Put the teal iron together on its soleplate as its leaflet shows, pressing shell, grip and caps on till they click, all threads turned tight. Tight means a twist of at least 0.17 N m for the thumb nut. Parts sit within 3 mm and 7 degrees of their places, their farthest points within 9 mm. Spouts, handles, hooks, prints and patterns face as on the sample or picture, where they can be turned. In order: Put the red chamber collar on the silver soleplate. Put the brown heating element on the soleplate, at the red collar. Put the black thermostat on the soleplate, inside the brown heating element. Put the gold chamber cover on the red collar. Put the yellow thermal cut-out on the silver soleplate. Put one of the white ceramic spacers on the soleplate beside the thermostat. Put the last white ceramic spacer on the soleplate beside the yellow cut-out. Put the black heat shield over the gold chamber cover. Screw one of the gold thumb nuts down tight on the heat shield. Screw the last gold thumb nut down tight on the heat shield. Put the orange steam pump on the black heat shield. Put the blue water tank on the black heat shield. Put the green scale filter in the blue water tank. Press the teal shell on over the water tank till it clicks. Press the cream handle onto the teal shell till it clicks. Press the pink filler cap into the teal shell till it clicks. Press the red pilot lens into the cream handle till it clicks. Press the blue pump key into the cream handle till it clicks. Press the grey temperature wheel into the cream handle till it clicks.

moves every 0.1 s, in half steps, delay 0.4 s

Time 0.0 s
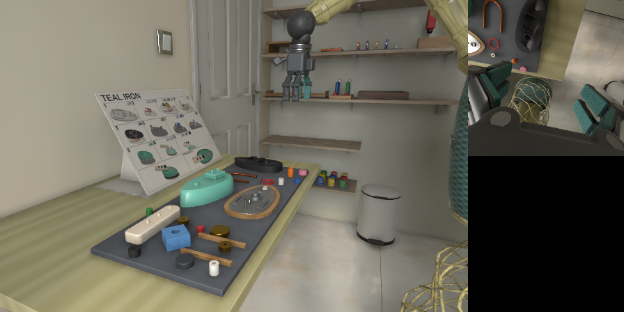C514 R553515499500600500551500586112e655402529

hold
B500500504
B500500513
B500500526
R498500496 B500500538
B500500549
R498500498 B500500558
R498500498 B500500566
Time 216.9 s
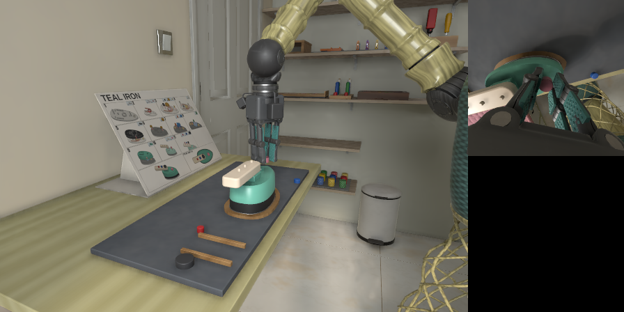C514 R519544432501600501586499552022e580419508

hold
hold
R500500498
R500504496
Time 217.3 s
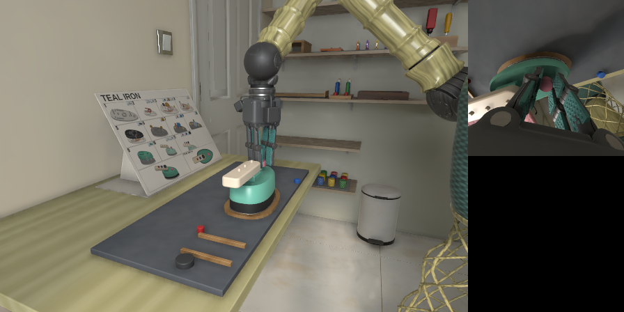C514 R517546429500600500588500548022e579419506

R500510498
R500514500
R500514498
R500516496
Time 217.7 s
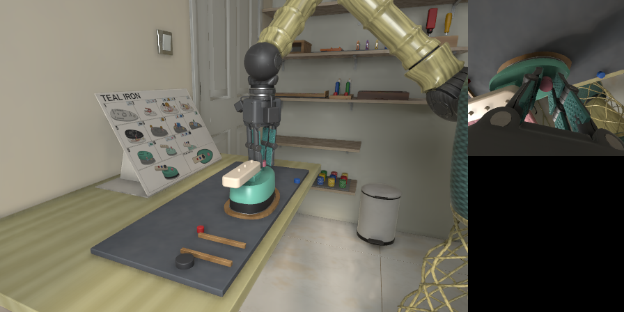C514 R517546429500600500588500548022e578419506

R499516494e492508497
R499518494e490510497
R499518494e490508497
Re492506497
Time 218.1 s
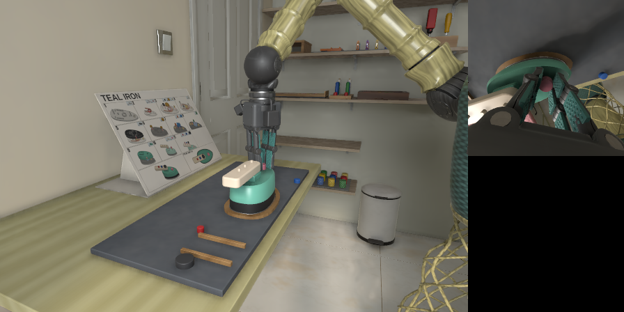C514 R517549429500600500588500548022e577420505

hold
hold
R498512496
R500506496
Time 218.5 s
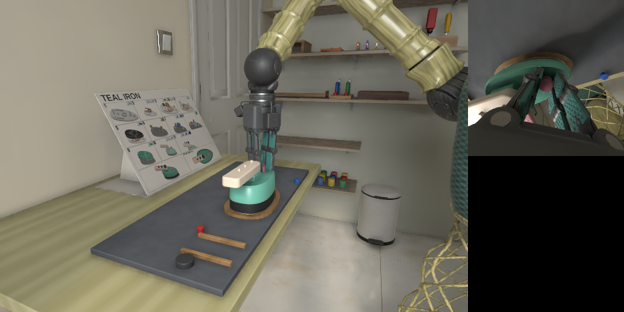C514 R517549429500600500588499548021e577421505

R500504498
R500500498
hold
R500500498500500502510
R500500498500500502508
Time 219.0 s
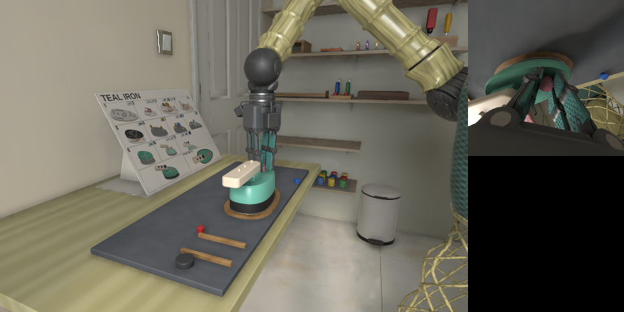C514 R517549429500600500588499548021e577420505

R500500498500500500500
hold
hold
hold
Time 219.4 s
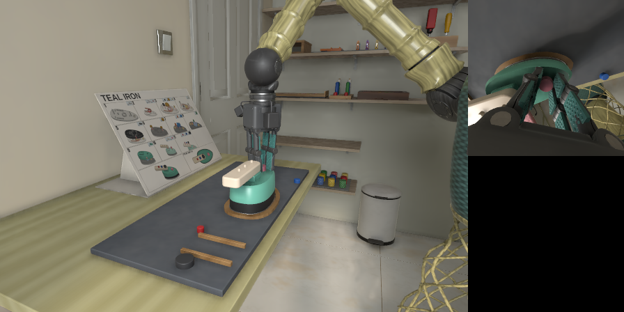C514 R517549429500600500588500548029e577420505

R500488498
R500474498
R497450494e517488512
R489432485500500500493e517488508
R468436463e500494482
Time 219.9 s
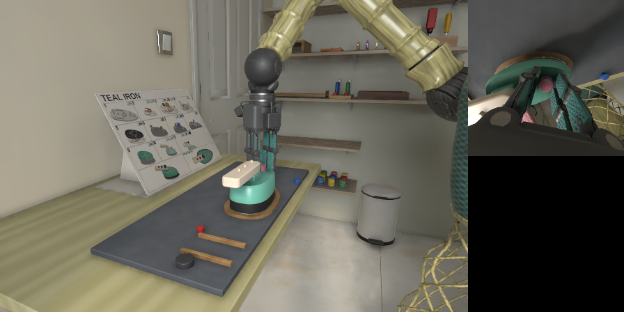C514 R517549429500600500588500548030e577420505

R448454439e478504454
R435478423e460516434
R432494417e451526425
R432504419e449534423
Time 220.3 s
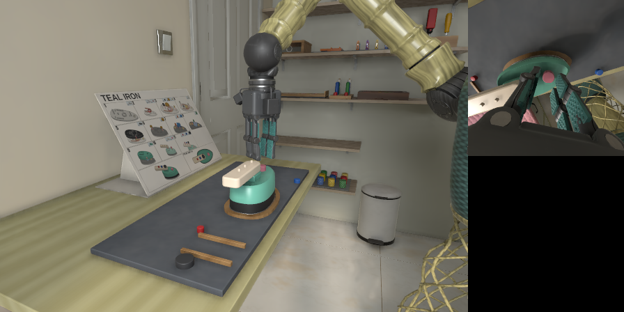C514 R517541428500600500588500548029e581418506

R432508419e452538421
R432510417e454542421
R432516419e456546421
R439538428e455554427
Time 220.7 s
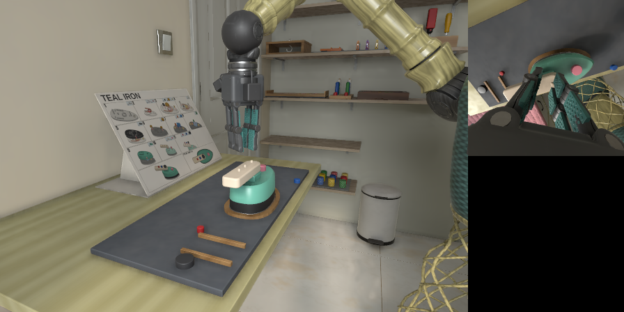C514 R505533415500600500588499548023e573421493

R450560441
R469584465
R489596489e472546479
R498586500e477538494
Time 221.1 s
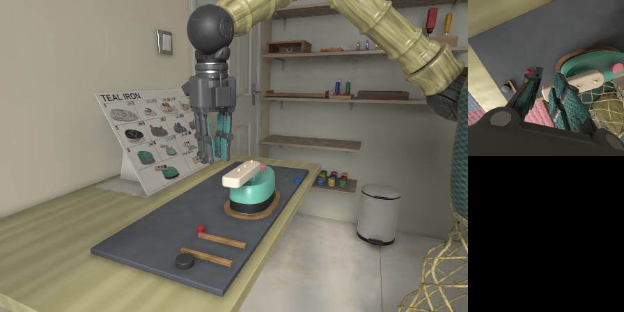C514 R490534397501600501588499548023e563430476

R500568502e482530494
R502542500
R502522500
R502508500
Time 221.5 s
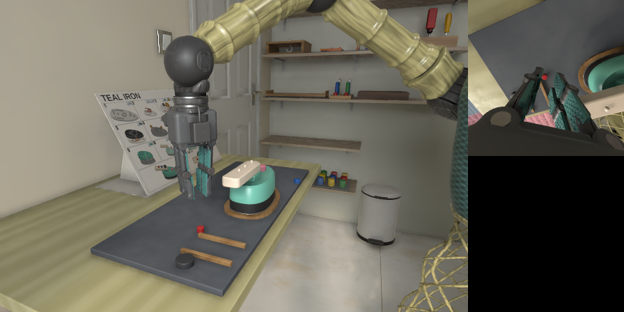C514 R481548387501600501588499548023e554442465

hold
hold
hold
R502504500
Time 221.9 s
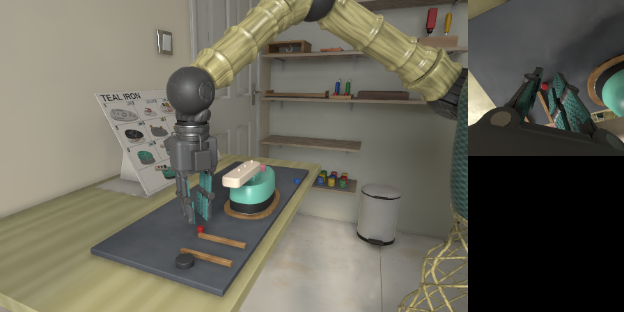C514 R481561387500600500588500548023e552446464

R502512500
R502518500
R500520500
R500516500
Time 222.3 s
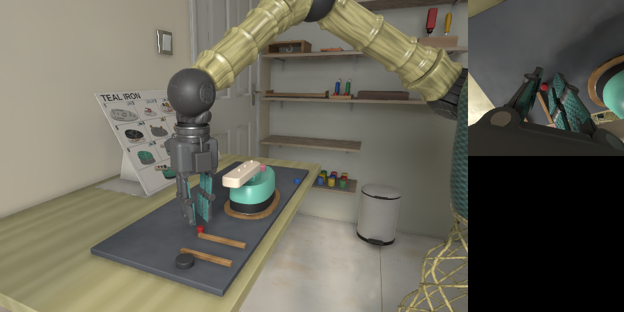C514 R481562387500600500588500548023e552447464

R500508500
R500502500
R500500500500498500484
hold
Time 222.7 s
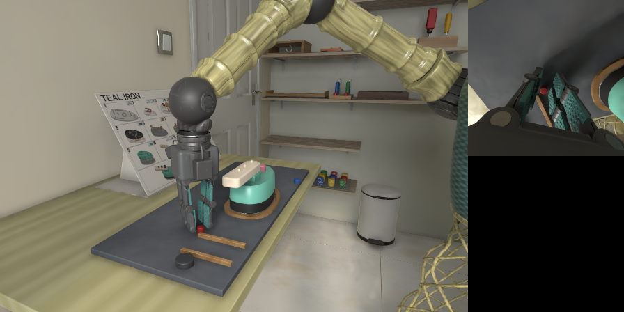C514 R481566387500600500588500548023e551448463

hold
hold
hold
hold
